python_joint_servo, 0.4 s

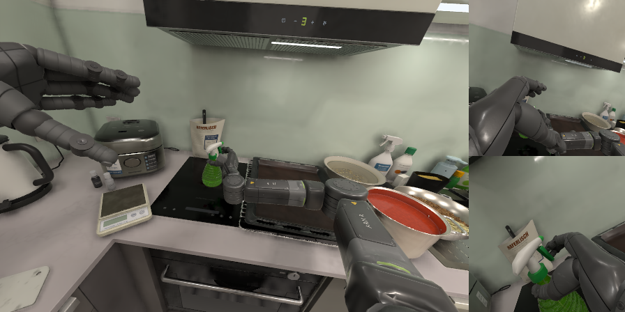R joints 84 61 -87 108 -11 -72 164, 656 -349 135, 96 18 -23, 25 -92 31, 63, tips 15 7 125, 24 85 125, 6 84 125, -10 41 60, -21 41 54. L joints 79 6 -15 121 66 -81 68, 368 -51 400, -15 -90 -40, -80 35 -49, 96, tips 15 12 123, 21 -106 124, 4 -106 125, -13 -107 122, -28 -104 102. Torso joints 203. Camera 140 -55 452, 71 -53 -47, -57 -82 8
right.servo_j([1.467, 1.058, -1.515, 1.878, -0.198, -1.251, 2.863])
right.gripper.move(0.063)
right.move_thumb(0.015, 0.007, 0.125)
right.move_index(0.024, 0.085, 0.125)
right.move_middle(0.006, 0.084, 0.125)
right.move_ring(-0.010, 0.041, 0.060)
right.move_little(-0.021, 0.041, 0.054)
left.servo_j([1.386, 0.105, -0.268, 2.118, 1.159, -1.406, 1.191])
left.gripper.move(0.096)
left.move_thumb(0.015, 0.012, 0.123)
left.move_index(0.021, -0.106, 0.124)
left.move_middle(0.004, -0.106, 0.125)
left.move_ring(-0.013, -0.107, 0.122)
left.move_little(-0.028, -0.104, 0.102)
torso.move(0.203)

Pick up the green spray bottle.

right.servo_j([1.502, 1.100, -1.491, 1.889, -0.152, -1.141, 2.822])
right.gripper.move(0.047)
right.move_thumb(0.015, 0.012, 0.125)
right.move_index(0.023, 0.081, 0.125)
right.move_middle(0.006, 0.081, 0.125)
right.move_ring(-0.011, 0.042, 0.059)
right.move_little(-0.021, 0.041, 0.053)
left.servo_j([1.387, 0.105, -0.268, 2.120, 1.158, -1.406, 1.192])
